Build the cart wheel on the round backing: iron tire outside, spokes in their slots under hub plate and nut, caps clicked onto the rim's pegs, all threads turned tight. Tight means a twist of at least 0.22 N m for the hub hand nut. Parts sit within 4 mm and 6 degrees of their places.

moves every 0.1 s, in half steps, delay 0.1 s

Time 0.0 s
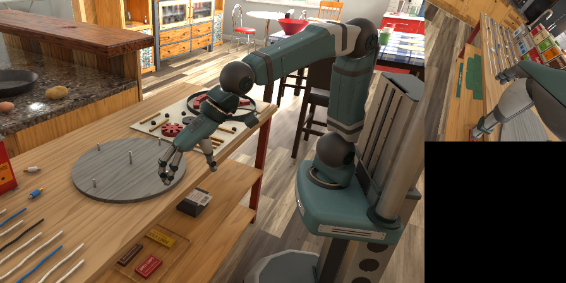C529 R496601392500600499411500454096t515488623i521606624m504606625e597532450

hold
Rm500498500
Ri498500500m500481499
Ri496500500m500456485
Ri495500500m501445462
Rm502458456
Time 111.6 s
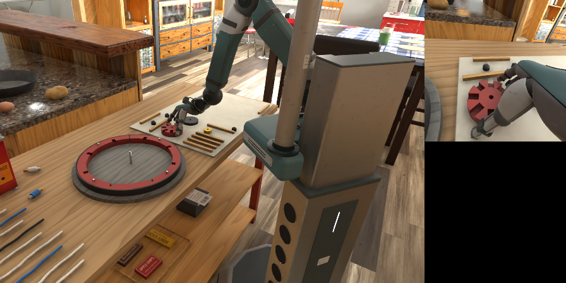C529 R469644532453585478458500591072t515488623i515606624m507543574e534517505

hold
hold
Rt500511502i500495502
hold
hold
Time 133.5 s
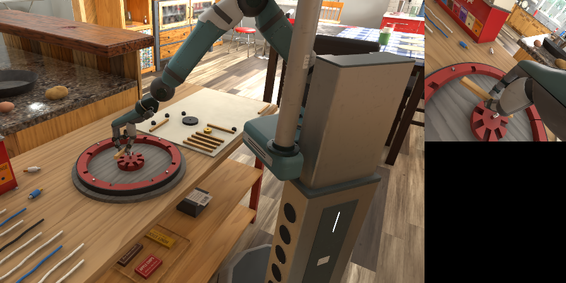C529 R438628458493598480402497519000t515536624i517557626m507545563e530513471

R499514438495494502500
R500522470
R501524489
R500516496
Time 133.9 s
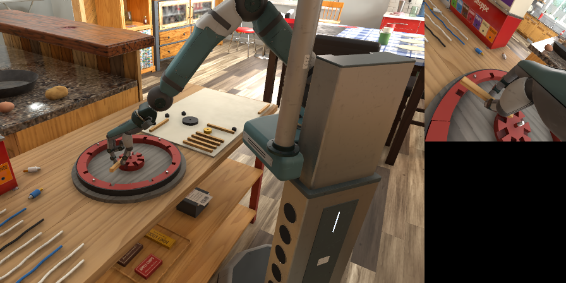C529 R438632447493597478401497515000t515536624i517557626m507545563e528515466

Rt504515495
R500500500
hold
hold
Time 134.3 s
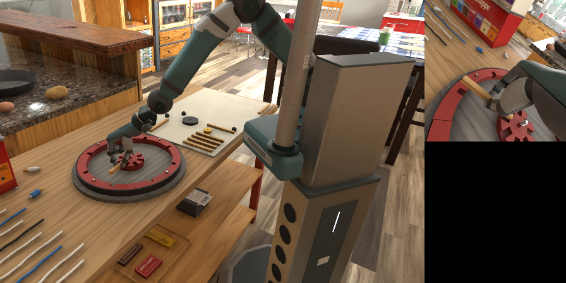C529 R437633447493597477401497515000t516535624i517557626m507545563e527517466

R498506504501502485500
R495510504501504473500
R496508503501504478500
hold
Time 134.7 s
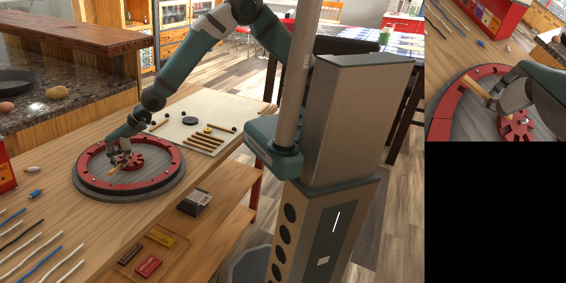C529 R437634447504597478402508517000t517535624i517557626m507545563e525518466

R502504501
R502508501
R500516500
R501518498
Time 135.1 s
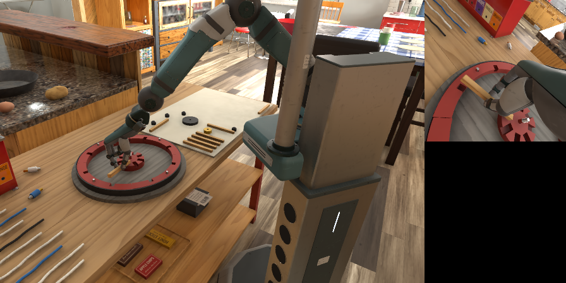C529 R437636447506597478402510517000t517535624i517557626m507545563e524519466

R501516498
R500512500
R499508502
hold
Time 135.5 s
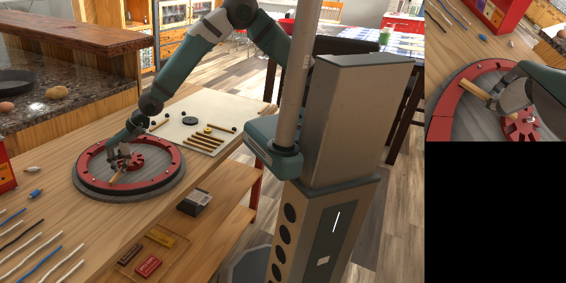C529 R437639447506597478402510517000t517535624i517557625m507545563e523521465

hold
R503502499501498507500
R503500499500496516500
R503500499501494519500t501515495
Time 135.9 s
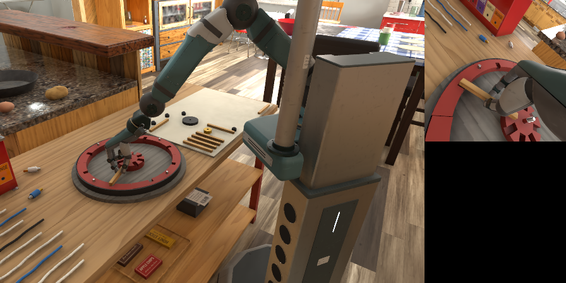C529 R437639447503598478402507516000t517535624i517556625m507545563e523521466

R503500499501496519500
R501502498501498512500
R498502499
hold
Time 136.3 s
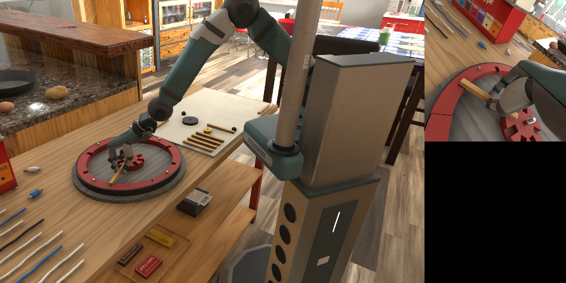C529 R437639447493597478401496514000t517535624i517556625m507545563e523520465

R502502501500500500500
R504502500
R503502499
R503502499
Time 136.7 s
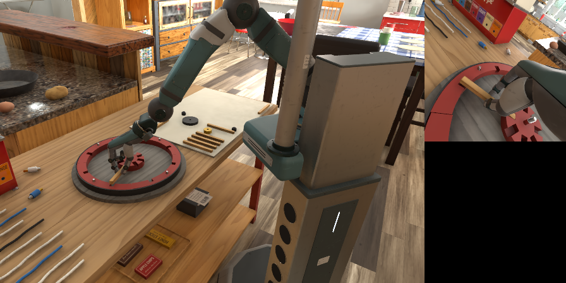C529 R437639447493597479401496514000t517535624i517556625m507545563e523520465

hold
hold
hold
R500500500499500502500
R500500500497502505500
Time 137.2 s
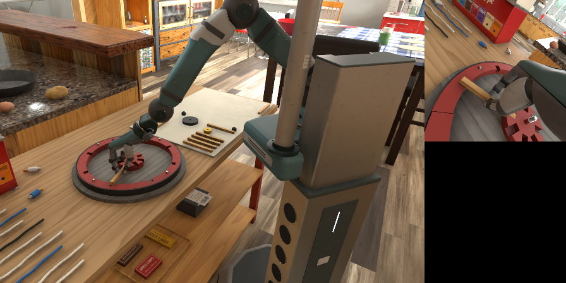C529 R438640447493597478401496514000t517535624i517556625m507545563e523520465

R500504500
R500506500
R500510500
R500510500t500515495
